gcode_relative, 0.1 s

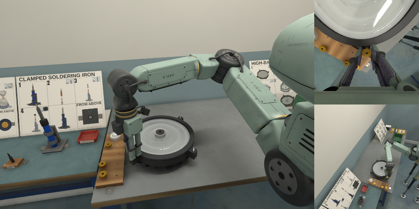R 467 367 100, 0 0 -100, -81 -59 0, 24. Base. Camera 51 324 493, 88 -11 -47, -14 -99 -4

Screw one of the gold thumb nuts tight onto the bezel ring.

G91 G1 X0.0 Y0.0 Z0.0 A0.0 B0.0 C0.0 S18.1
